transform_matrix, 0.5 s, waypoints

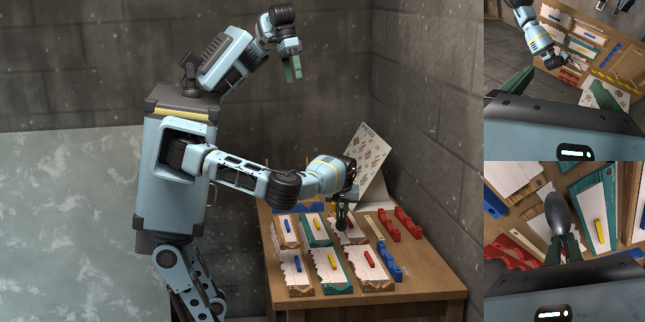R 534 -143 103, 4 23 -97, -97 22 1, 15. L 383 -82 589, 14 -25 -96, -13 96 -26, 110. Base. Camera 159 -1777 877, 2 95 -32, 100 -4 -5
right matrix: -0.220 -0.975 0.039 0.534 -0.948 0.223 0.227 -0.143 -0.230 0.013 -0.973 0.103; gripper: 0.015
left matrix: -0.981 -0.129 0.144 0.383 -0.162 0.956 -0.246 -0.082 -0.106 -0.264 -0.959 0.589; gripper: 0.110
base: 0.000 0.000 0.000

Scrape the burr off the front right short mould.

right matrix: 0.001 -1.000 -0.012 0.584 -0.975 -0.004 0.223 -0.134 -0.223 0.011 -0.975 0.099; gripper: 0.000
left matrix: -0.981 -0.129 0.144 0.383 -0.161 0.956 -0.246 -0.081 -0.106 -0.264 -0.959 0.589
